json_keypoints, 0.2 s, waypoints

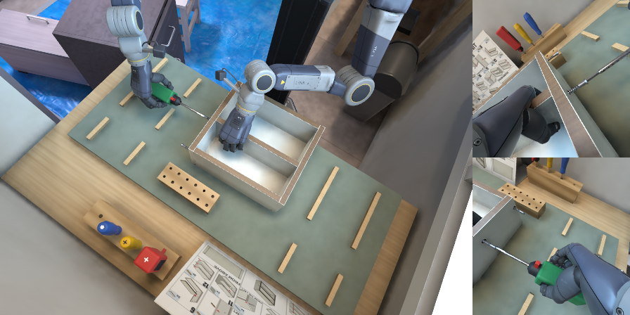R 468 -207 112, -41 32 -86, 91 3 -42, 36, tips 15 19 125, 21 70 126, 4 70 126, -13 70 122, -28 69 109. L 475 27 64, -4 1 -100, -100 3 4, 10, tips 15 -29 124, 26 -54 125, 4 -55 125, -13 -54 121, -28 -54 110. Base. Camera 798 170 840, -34 -12 -93, -49 87 7
{"right": {"points": [516.8, -245.0, 215.0, 442.6, -207.7, 124.0, 493.5, -206.1, 100.4], "thumb": [15.3, 19.2, 124.8], "index": [20.6, 70.4, 126.1], "middle": [3.9, 70.4, 126.0], "ring": [-12.5, 69.6, 122.3], "little": [-28.4, 68.6, 109.3]}, "left": {"points": [479.8, 26.3, 183.7, 460.2, 27.9, 64.4, 490.4, 27.0, 63.2], "thumb": [15.3, -29.4, 123.6], "index": [25.7, -54.2, 125.3], "middle": [3.9, -55.1, 125.0], "ring": [-12.6, -54.5, 121.3], "little": [-27.6, -53.5, 109.8]}, "base": [0.0, 0.0, 0.000]}

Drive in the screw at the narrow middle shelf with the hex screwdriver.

{"right": {"points": [517.8, -239.2, 217.7, 450.2, -201.8, 123.5, 487.6, -200.6, 106.2], "thumb": [15.5, 51.4, 115.6], "index": [20.3, 54.6, 122.0], "middle": [4.3, 62.0, 123.5], "ring": [-12.0, 62.6, 120.6], "little": [-28.5, 67.3, 109.0]}, "left": {"points": [478.4, 26.9, 179.6, 462.9, 27.1, 60.2, 482.8, 26.5, 59.3], "thumb": [16.9, -59.5, 111.5], "index": [20.1, -37.7, 118.3], "middle": [4.7, -49.1, 121.8], "ring": [-11.5, -47.4, 117.9], "little": [-26.0, -49.6, 107.9]}, "base": [-0.6, 0.0, 0.000]}
